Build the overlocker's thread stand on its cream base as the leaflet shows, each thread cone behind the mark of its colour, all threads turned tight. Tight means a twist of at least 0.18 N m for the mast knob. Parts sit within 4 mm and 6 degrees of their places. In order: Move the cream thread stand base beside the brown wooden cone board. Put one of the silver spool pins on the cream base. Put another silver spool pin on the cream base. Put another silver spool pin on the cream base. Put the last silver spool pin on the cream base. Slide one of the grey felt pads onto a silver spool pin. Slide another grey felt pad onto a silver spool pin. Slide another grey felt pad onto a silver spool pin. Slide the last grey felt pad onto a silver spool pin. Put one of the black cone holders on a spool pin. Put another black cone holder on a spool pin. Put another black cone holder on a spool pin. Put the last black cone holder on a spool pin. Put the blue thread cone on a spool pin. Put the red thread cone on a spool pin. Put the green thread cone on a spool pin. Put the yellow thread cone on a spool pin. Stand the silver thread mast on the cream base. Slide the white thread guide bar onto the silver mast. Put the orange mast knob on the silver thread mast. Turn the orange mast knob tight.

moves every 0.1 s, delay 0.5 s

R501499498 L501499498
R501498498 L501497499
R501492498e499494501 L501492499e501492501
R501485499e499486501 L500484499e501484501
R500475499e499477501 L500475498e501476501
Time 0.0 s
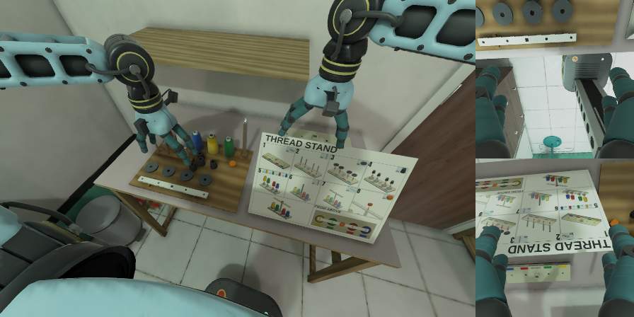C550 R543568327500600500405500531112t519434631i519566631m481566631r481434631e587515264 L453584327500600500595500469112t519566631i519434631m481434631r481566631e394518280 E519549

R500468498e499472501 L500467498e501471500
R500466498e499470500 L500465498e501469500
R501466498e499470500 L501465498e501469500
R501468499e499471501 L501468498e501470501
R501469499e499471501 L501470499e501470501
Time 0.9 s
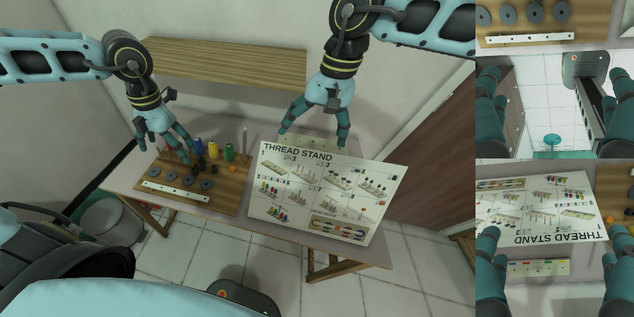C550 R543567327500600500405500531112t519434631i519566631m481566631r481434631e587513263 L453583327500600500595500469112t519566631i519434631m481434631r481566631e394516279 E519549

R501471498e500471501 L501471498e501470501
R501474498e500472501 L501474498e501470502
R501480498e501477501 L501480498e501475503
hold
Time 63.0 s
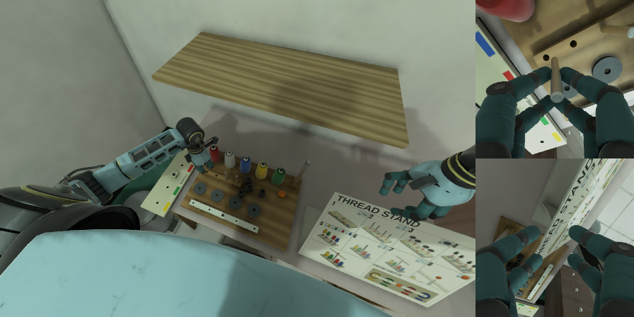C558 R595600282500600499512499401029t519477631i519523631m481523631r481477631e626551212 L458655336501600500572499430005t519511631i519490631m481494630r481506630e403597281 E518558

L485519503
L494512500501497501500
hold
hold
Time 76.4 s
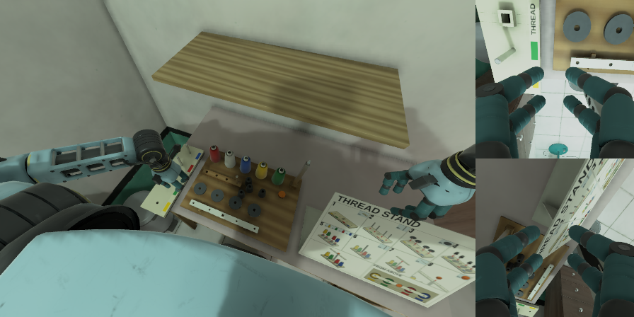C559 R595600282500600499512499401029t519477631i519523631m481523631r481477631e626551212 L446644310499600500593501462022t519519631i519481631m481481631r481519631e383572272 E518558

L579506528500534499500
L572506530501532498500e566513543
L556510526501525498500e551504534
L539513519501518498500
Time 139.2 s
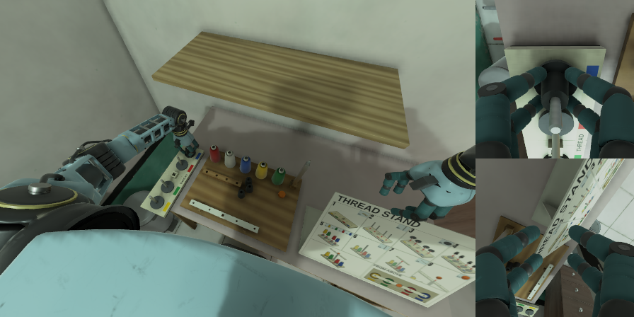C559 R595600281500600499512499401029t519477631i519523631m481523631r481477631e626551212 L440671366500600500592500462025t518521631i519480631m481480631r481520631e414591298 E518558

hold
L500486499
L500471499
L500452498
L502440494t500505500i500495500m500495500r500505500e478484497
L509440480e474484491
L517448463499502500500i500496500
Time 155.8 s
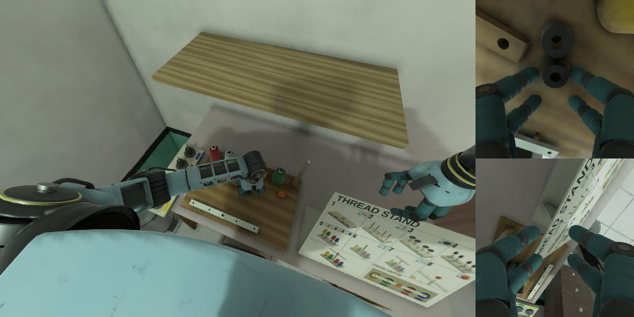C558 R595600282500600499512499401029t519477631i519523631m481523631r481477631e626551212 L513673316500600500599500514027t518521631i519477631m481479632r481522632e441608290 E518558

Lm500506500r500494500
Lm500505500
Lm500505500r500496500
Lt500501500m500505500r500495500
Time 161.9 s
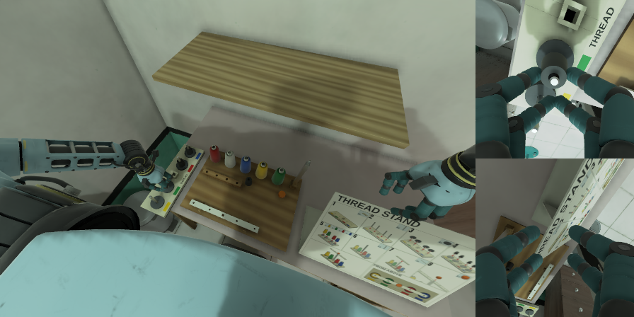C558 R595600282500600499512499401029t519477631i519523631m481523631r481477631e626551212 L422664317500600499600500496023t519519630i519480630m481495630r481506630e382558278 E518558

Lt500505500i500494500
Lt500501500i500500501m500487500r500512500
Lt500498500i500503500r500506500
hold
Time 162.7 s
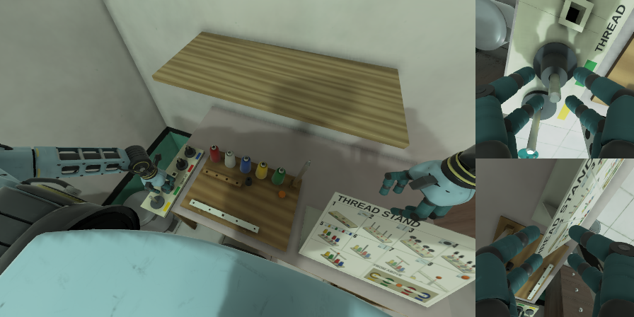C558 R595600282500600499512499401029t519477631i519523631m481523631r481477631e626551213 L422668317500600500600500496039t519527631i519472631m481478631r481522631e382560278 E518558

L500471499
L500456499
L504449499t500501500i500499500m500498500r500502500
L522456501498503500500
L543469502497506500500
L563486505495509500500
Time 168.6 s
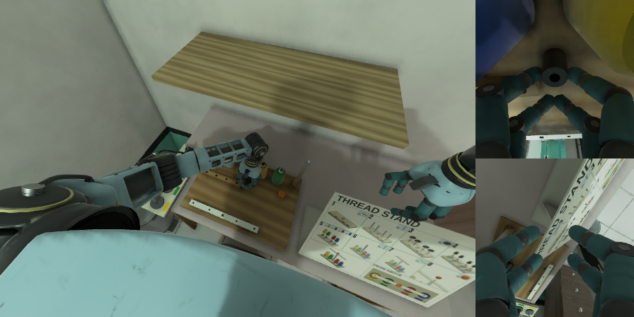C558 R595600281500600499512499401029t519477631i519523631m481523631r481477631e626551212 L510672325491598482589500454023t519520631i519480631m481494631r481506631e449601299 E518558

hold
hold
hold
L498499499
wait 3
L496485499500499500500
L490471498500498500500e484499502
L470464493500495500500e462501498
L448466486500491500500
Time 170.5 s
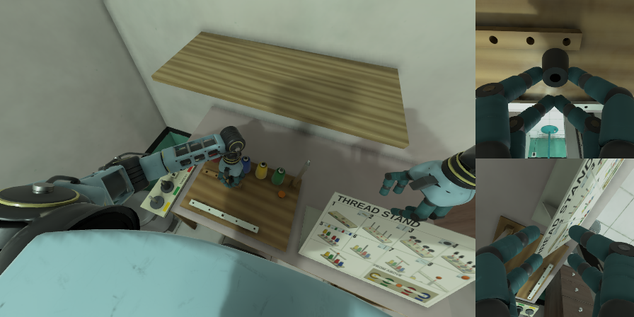C559 R595600281500600499512499401029t519477631i519523631m481523631r481477631e626551212 L486659318495598481595499469022t519520631i519481631m481494631r481505631e420599294 E518558

L413484476499484501500
L414483477499484501500
L417483478499485501500
L422484479499486500500
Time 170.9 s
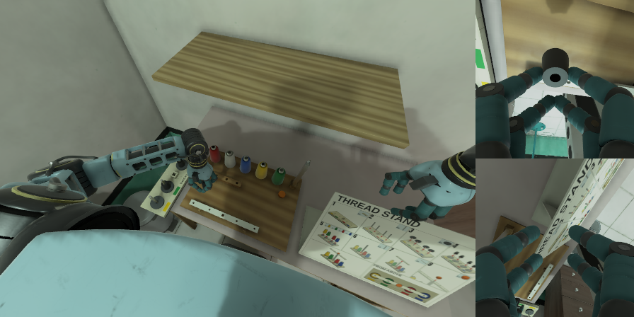C558 R595600282500600499512499401029t519477631i519523631m481523631r481477631e626551212 L460654311498598480599499485022t519520631i519481631m481494631r481505631e396586284 E518558

L436492483500488500500
L452500488500490501500
L471504493
hold
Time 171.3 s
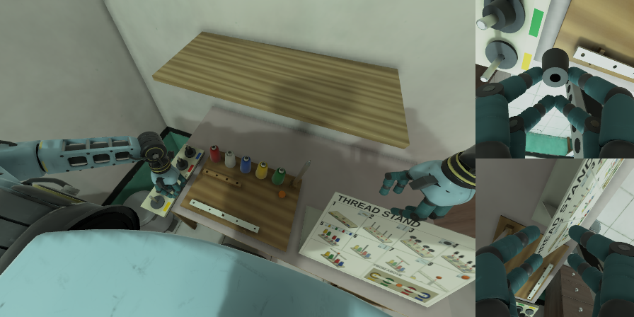C558 R595600282500600499512499401029t519477631i519523631m481523631r481477631e627551213 L434650304501598479600499502022t519520631i519481631m481494631r481505631e382553279 E518558

hold
hold
hold
hold
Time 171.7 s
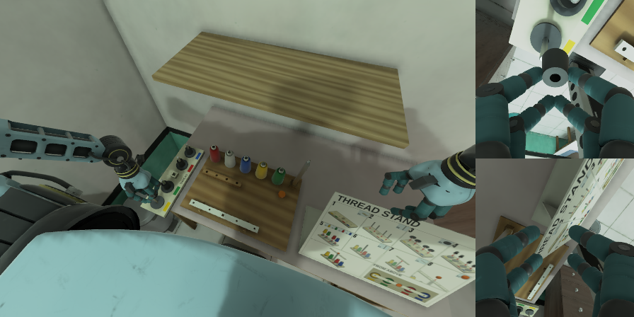C558 R595600282500600499512499401029t519477631i519523631m481523631r481477631e626551213 L417649300503598479599499513022t519520631i519481631m481494631r481505631e383533279 E518558

hold
hold
hold
L501500499
hold
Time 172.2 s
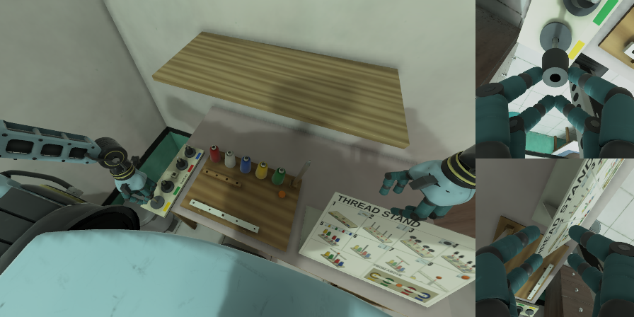C558 R595600282500600499512499401029t519477631i519523631m481523631r481477631e626551213 L416649300503598479599500514022t519520631i519481631m481494631r481505631e384533278 E518558

hold
hold
hold
L499501499
L499503499
L499505499
L500506498
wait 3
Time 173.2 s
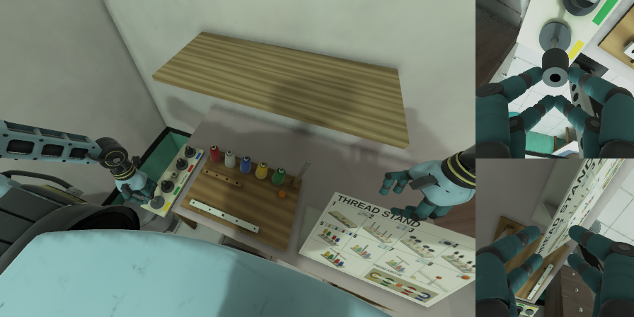C558 R595600282500600499512499401029t519477631i519523631m481523631r481477631e626551213 L416649300503598479599500514022t519520631i519481631m481494631r481505631e384534278 E518558

hold
L500510499
L499521500
L499532500
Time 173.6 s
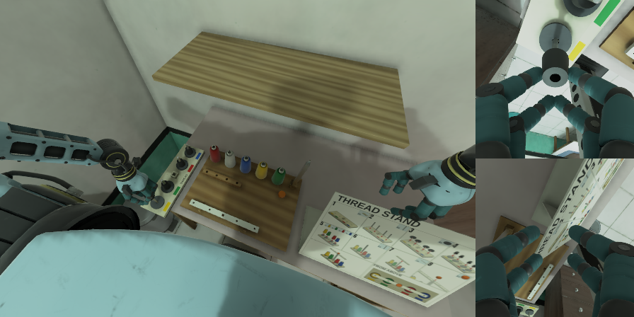C558 R595600282500600499512499401029t519477631i519523631m481523631r481477631e626551213 L416651299503598479599500514022t519520631i519481631m481494631r481505631e383535279 E518558

L499538499
L499536499
L500529499t500495499i500510497m500510496r500490496
L500518499t500498500i500503499m500503499r500497499
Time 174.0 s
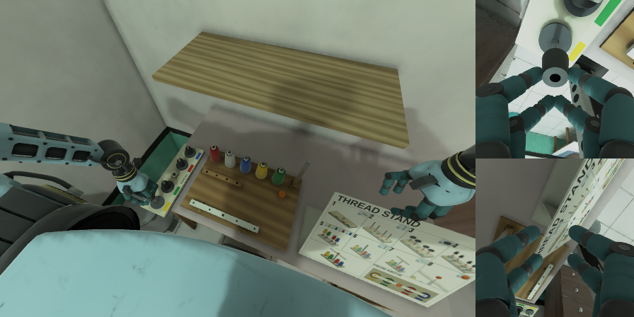C558 R595600282500600499512499401029t519477631i519523631m481523631r481477631e626551213 L416653300503598479599500514022t519520631i519481631m481494631r481505631e383538279 E518558

Lt500501500i500499500m500499500r500501500
Lt500503500i500496500m500497500r500503500
L500501499t500505500i500495500m500495500r500505500
Lt500509500i500491500m500483500r500518500
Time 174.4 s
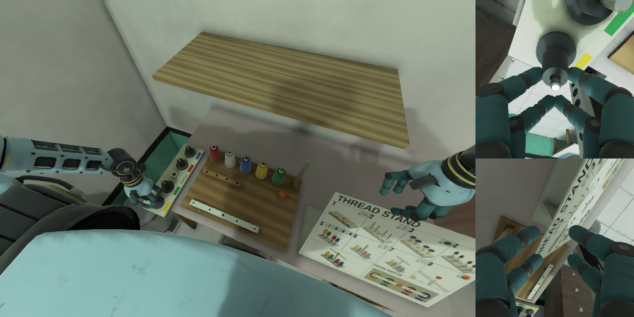C558 R595600282500600499512499401029t519477631i519523631m481523631r481477631e627551212 L416664300503598479599500514022t519520631i519481631m481494631r481505631e382549278 E518558

Lt500505500i500495500
Lt500499500i500499501
Lt500497500i500502500
hold
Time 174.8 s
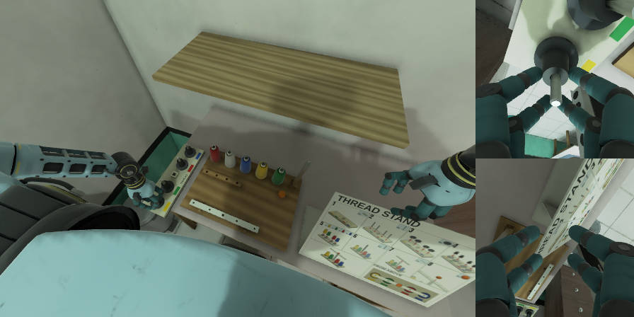C558 R595600282500600499512499401029t519477631i519523631m481523631r481477631e626551213 L416667300503598479599500514028t519523631i519478631m481491631r481508631e381552278 E518558

Li500501500
hold
hold
L500484499
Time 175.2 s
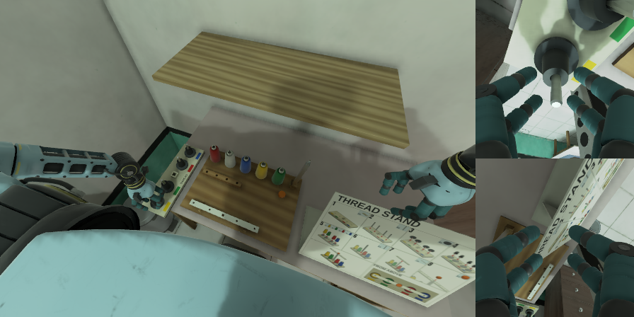C558 R595600282500600499512499401029t519477631i519523631m481523631r481477631e626551213 L416667300503598479599500514035t519526631i519474631m481476631r481525632e381552278 E518558

L501469500t500505500i500494500m500494500r500506500
L507457503502503499500t500507500i500493500m500493500r500507500
L517455507503508499500
L537465516506517498500
L556477525510526497500
L570487532512532496500
L577491537515535496500
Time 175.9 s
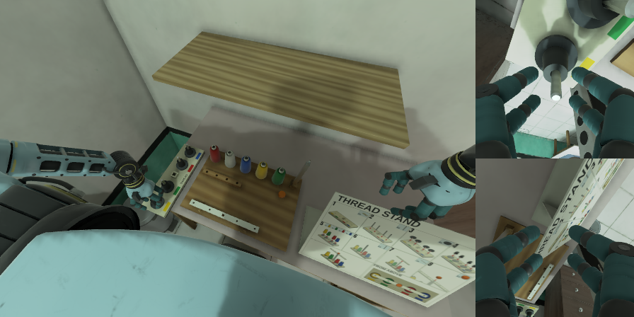C558 R595600282500600499512499401029t519477631i519523631m481523631r481477631e627551213 L416662300503598479599500514038t519527631i519473631m481473631r481527632e382545279 E518558

L579492539516536496500
L580492539516536496500
L581492539515536495500
L582492539514536493500
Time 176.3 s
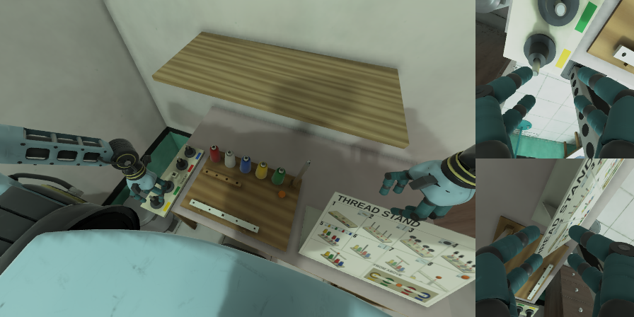C558 R595600282500600499512499401029t519477631i519523631m481523631r481477631e626551213 L427652305502599485600498495047t519532631i519469631m481469631r481532631e382547279 E518558

L582493539513537490500
L581493539512537488500
L581493539511537487500
L580493539510537487500
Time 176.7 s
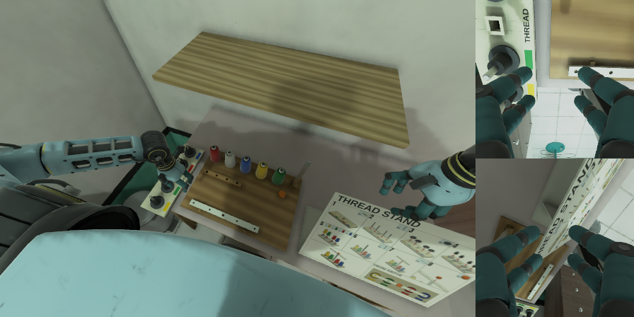C558 R595600282500600499512499401029t519477631i519523631m481523631r481477631e626551213 L451650317503600500591497458047t519532631i519468631m481469631r481532631e388576280 E518558

L579493538509537487500
L574495536509535487500
L561501529507529489500
L544507521506521492500
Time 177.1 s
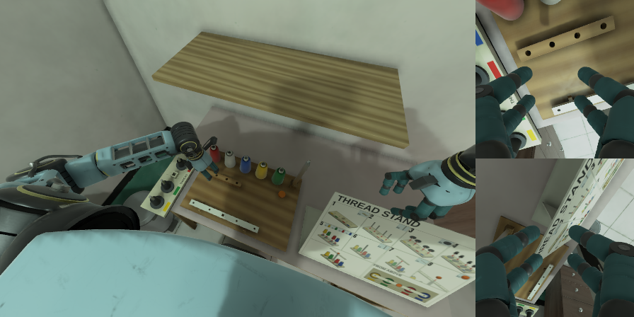C558 R595600282500600499512499401029t519477631i519523631m481523631r481477631e626551212 L475648330514599509569497427047t519532631i519468631m481469631r481532631e402591288 E518558

L526508512504512495500
L512506506503506497500
hold
L500501500
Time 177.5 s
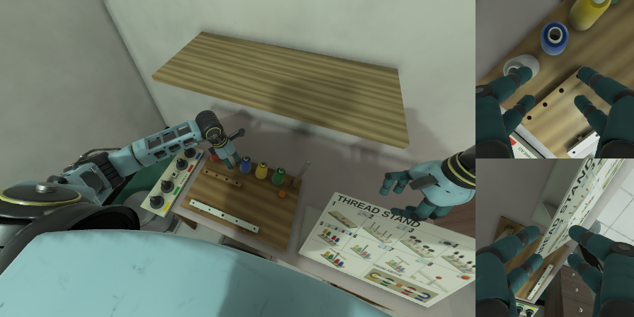C559 R595600282500600499512499401029t519477631i519523631m481523631r481477631e626551212 L499646342530595509536497407047t519532631i519468631m481469631r481532631e419596297 E518558

hold
hold
hold
hold
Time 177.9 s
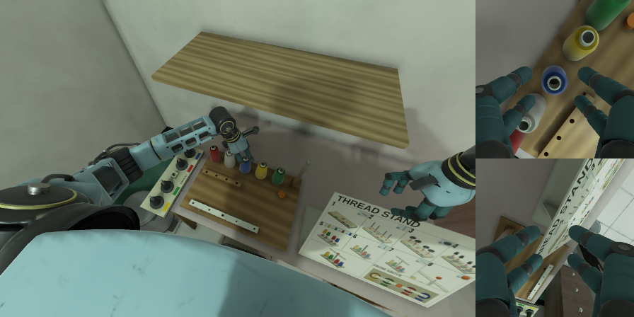C559 R595600281500600499512499401029t519477631i519523631m481523631r481477631e626551212 L508648346536593508523500403047t519532631i519468631m481469631r481532631e424596299 E518558

L498500499
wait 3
L498510499
L498521499
L498532498
L499536499
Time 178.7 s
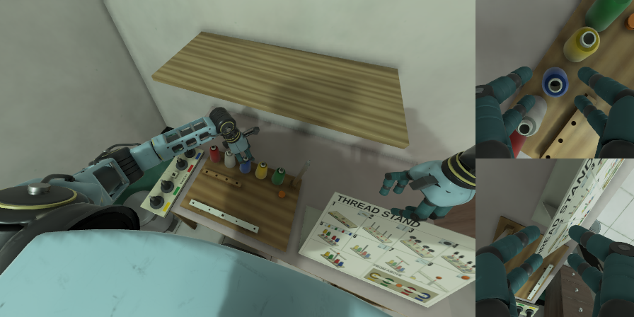C559 R595600281500600499512499401029t519477631i519523631m481523631r481477631e626551212 L508648346537593508522500403047t519532631i519468631m481469631r481532631e423596299 E518558

L499535499
L499530499
L499520498
hold
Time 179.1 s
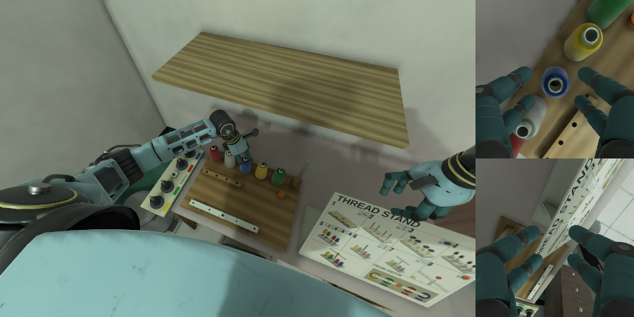C559 R595600281500600499512499401029t519477631i519523631m481523631r481477631e626551212 L508653346537593508522500403047t519532631i519468631m481469631r481532631e424597298 E518558

hold
Lt500495500i500505500m500505500r500494500
hold
Lt500495500i500505500m500506500
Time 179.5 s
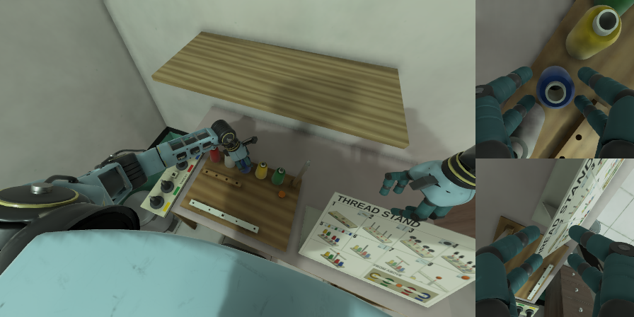C559 R595600281500600499512499401029t519477631i519523631m481523631r481477631e626551212 L508662346537593508522500403047t519532631i519468631m481469631r481532631e425599297 E518558

L499499500t500495500i500505500m500506500r500494500
Lt500495500i500505500m500506500r500494500
Lt500495500i500505500m500506500r500494500
Lt500495500i500505500m500503500r500498500
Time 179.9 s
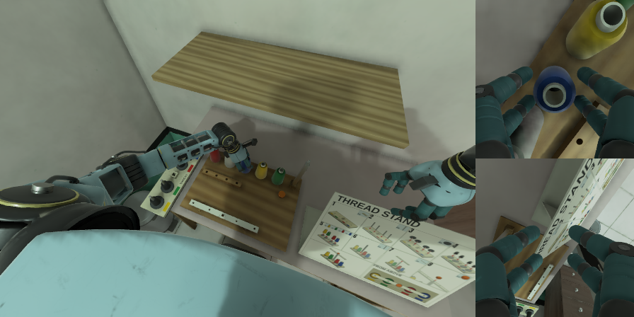C559 R595600281500600499512499401029t519477631i519523631m481523631r481477631e626551212 L508664346537593508522500403042t519529631i519471631m481471631r481528632e426600297 E518558

Lt500495500i500501500m500501499r500499499
Lt500498499i500504499m500506498r500494498
Lt500495498i500510497m500512496r500487496
Lt500493498i500514496m500515496r500485496
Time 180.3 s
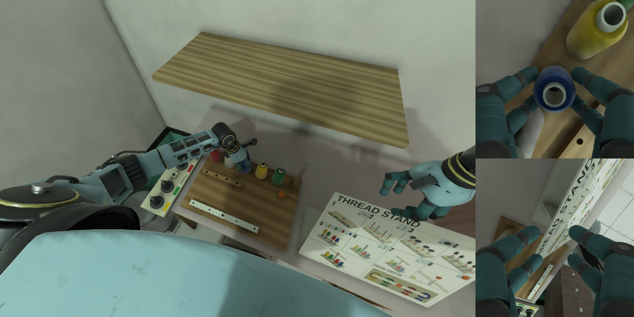C559 R595600281500600499512499401029t519477631i519523631m481523631r481477631e626551212 L508664346537593508522500403031t519523631i519476631m481477632r481524632e426600297 E518558

Lt500493498r500487496
hold
Lm500512496
hold
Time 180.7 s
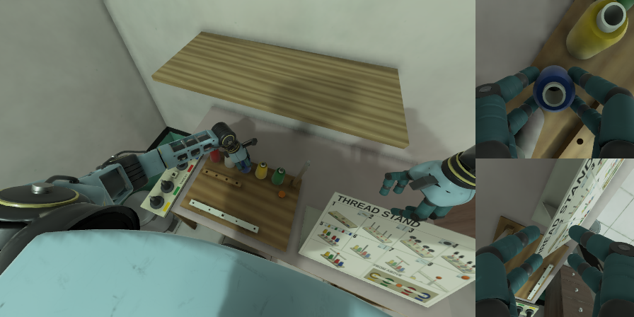C559 R595600281500600499512499401029t519477631i519523631m481523631r481477631e626551212 L508664346537593508522500403028t519521631i519477631m481478631r481522631e426600297 E518558

hold
L499485499
L499469499
L499447500e492489508
L497432499500499500500e489486510
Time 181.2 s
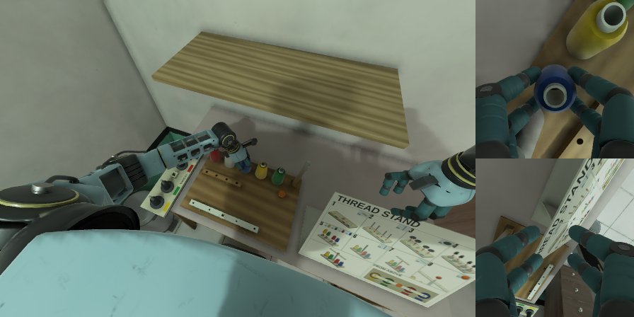C559 R595600281500600499512499401029t519477631i519523631m481523631r481477631e626551212 L508663346537593508522500403026t519521631i519478631m481479631r481521631e426600297 E518558

L485427497500495500500t499492498i500513496m500513496r500486496e481483507
L470431496500490500500t499491497i500515495m500515495r500484495
L449451494499482500500t499490496i500516494m500517494r500483494
L433472493499476500500
L422490496499471500500
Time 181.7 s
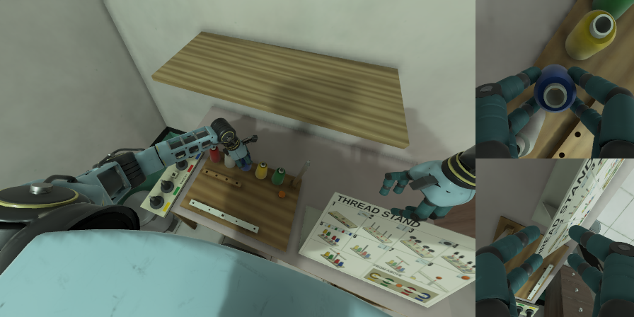C559 R595600281500600499512499401029t519477631i519523631m481523631r481477631e626551212 L507654346537593509523500403026t519521631i519478631m481479631r481521631e423597298 E518558

L417500501499469500500t500491497
L416504510499469500500
L418506518499469501500
L422506527500469501500
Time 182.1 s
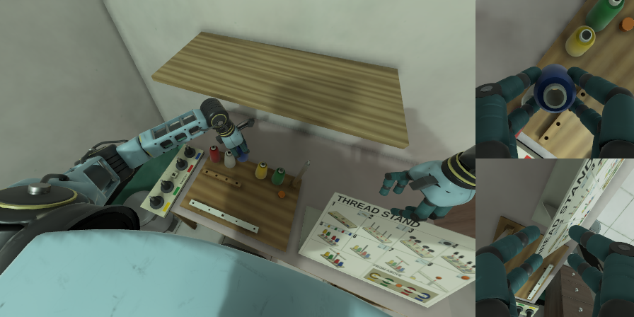C559 R595600281500600499512499401029t519477631i519523631m481523631r481477631e626551212 L498635345536592513534500406025t519520630i519479631m481479631r481521631e411591297 E518558

L425506535500468501500
L430506542500469501500e489486493
L436506544500470501500e497497497
L450510537500476501500
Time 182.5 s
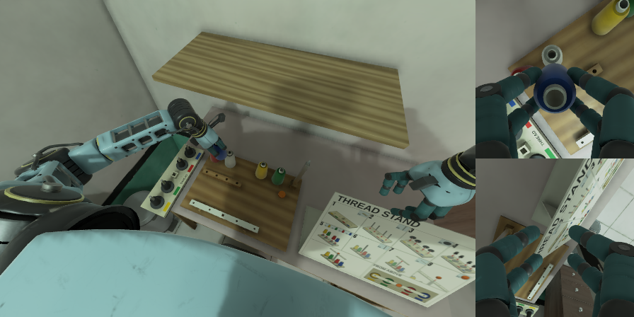C558 R595600282500600499512499401029t519477631i519523631m481523631r481477631e626551212 L474635346531592523562499421025t519520630i519479631m481480631r481521631e394581287 E518558

L465513526501483500500
L481511514
L491507506
L497503501500498501500
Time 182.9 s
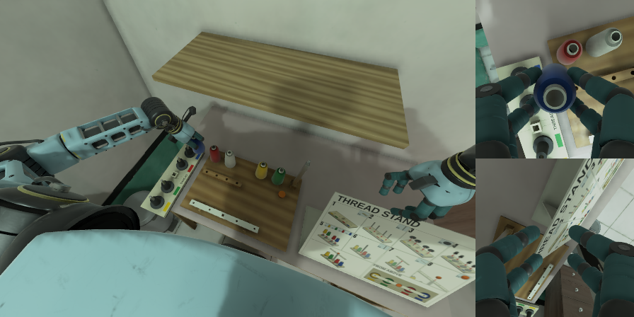C558 R595600282500600499512499401029t519477631i519523631m481523631r481477631e626551212 L451637357521593531584499445025t519520630i519479631m481480631r481521631e389574284 E518558

hold
hold
hold
L500499499499500501500
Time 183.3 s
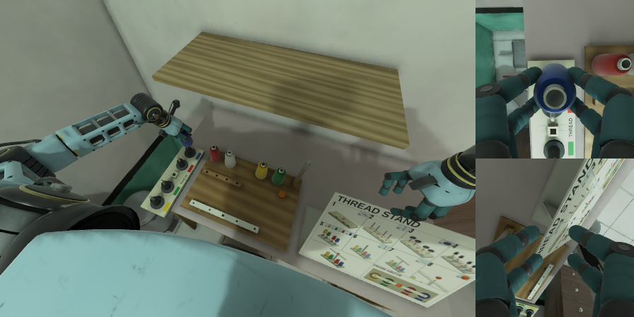C559 R595600281500600499512499401029t519477631i519523631m481523631r481477631e626551212 L440640366516593534592499461025t519520630i519479631m481480631r481521631e390576284 E518558

L500499499497500502500
L501500499496500502500
L501501499496500502500
L501503499
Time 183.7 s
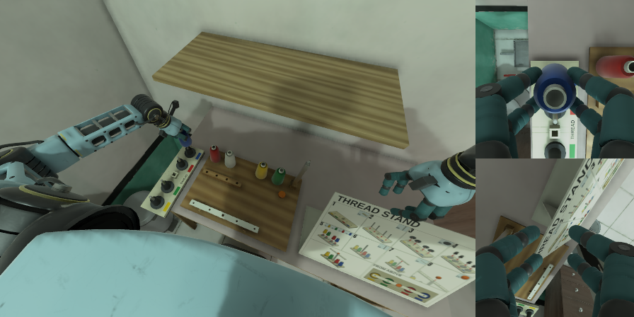C559 R595600282500600499512499401029t519477631i519523631m481523631r481477631e626551212 L440641366514593534593499462025t519520630i519479631m481480631r481521631e390577284 E518558

L500504499
hold
L500502498
hold
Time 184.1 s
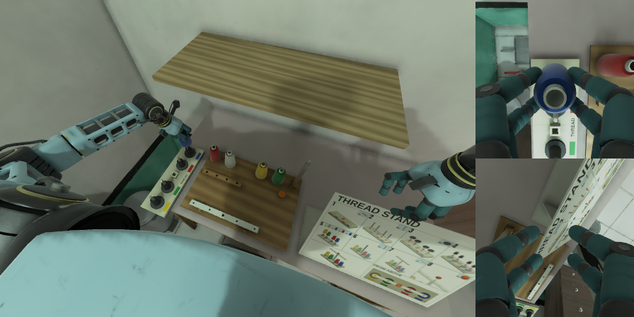C559 R595600282500600499512499401029t519477631i519523631m481523631r481477631e626551212 L440641366513594531593500462025t519520630i519479631m481480631r481521631e391578285 E518558

hold
hold
hold
hold
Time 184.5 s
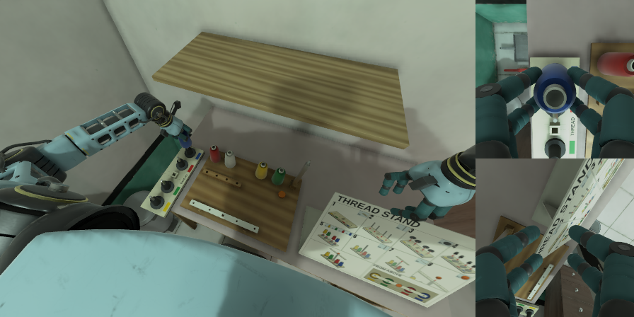C559 R595600281500600499512499401029t519477631i519523631m481523631r481477631e626551212 L440642366512595530593500463025t519520630i519479631m481480631r481521631e392579286 E518558

L500499499
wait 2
L500509499
L500520499
L500532498
L500537498
L500535498
L500529499t499493498i501512496m501513496r501487496
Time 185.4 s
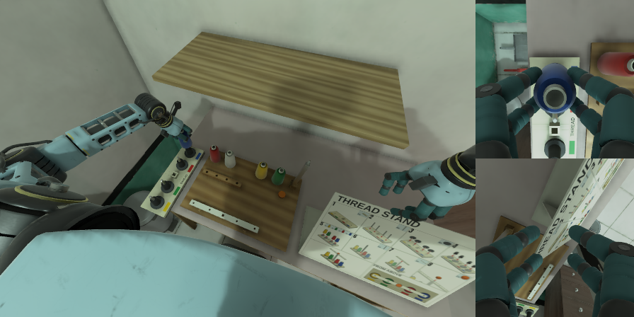C559 R595600282500600499512499401029t519477631i519523631m481523631r481477631e626551212 L440643366512595530593500463025t519520630i519479631m481480631r481521631e392579286 E518558

L500518499t500498500i500504499m500504499r500496499
L500509499t500501500i500499500m500499500r500501500
Lt500503500i500497500m500497500r500503500
Lt500505500i500495500m500495500r500505500
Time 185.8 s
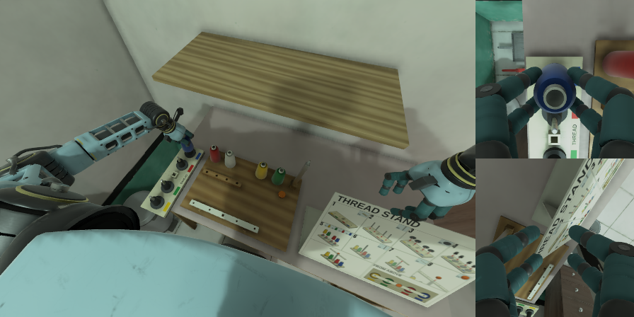C559 R595600282500600499512499401029t519477631i519523631m481523631r481477631e626551212 L440653366512595530593500463025t519520630i519479631m481480631r481521631e395583285 E518558

Lt500509500i500492500m500491500r500508500
hold
Lt500504501i500496501m500495500r500504500
Li500499501m500499500
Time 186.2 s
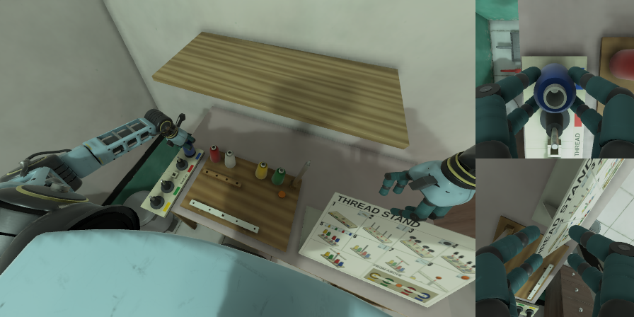C559 R595600281500600499512499401029t519477631i519523631m481523631r481477631e626551212 L440658366512595530593500463029t519522630i519477631m481478631r481523631e396586285 E518558

Li500500501
Li500500499
hold
hold
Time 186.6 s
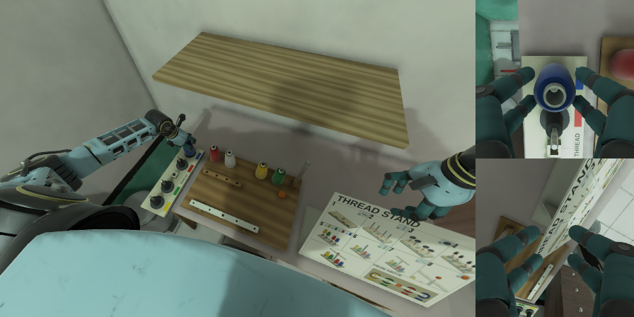C559 R595600282500600499512499401029t519477631i519523631m481523631r481477631e626551212 L440658366512595530593500463044t519530631i519470631m481470631r481530631e396586285 E518558

L500485499
L502469498500501500500t499501500m500499500r500501500
L512452497500505500500i500499501
L525446494499511500500
L546457491498519501500
L563474488497525501500
L574493486497529502500
L573507487497529502500
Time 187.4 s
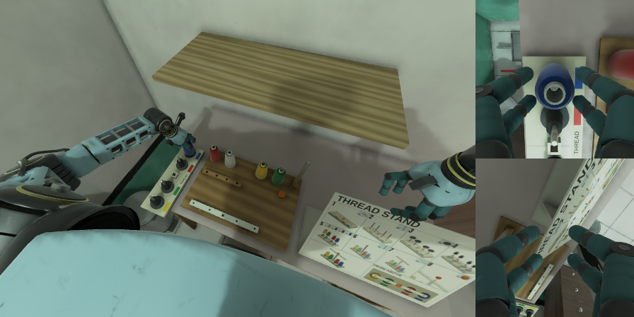C559 R595600281500600499512499401029t519477631i519523631m481523631r481477631e626551212 L440653366512595530593500462044t519530631i519470631m481470631r481530631e394583286 E518558

L556518489498522501500
L536523493499515500500
L517519496
L506512497
